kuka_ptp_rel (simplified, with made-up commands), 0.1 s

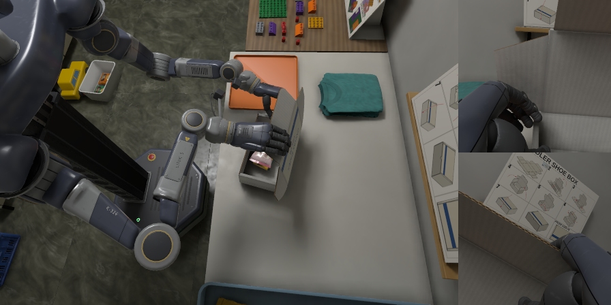R joints 20 75 -94 99 -2 -84 98, 600 -27 225, 65 3 -76, 75 -15 64, 32, tips 15 24 124, 21 71 126, 4 71 125, -12 73 121, -26 79 108. L joints 47 28 -57 83 57 -30 10, 623 125 98, 38 -67 -64, -92 -16 -37, 31, tips 14 -23 124, 21 -69 125, 4 -70 126, -12 -70 122, -27 -72 109. Torso joints 528. Base. Camera 547 -346 901, -11 38 -92, 99 9 -8

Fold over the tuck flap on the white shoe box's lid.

R: PTP_REL {A1 -0.19, A2 0.17, A3 0.28, A4 0.28, A5 -0.02, A6 -0.57, A7 -0.14}
R: GRIP(30.4)
R: SET_middle({middle_x 1.0, middle_y -0.5, middle_z 0.1})
L: GRIP(30.4)
L: SET_thumb({thumb_x 0.7, thumb_y -1.0, thumb_z -0.3})
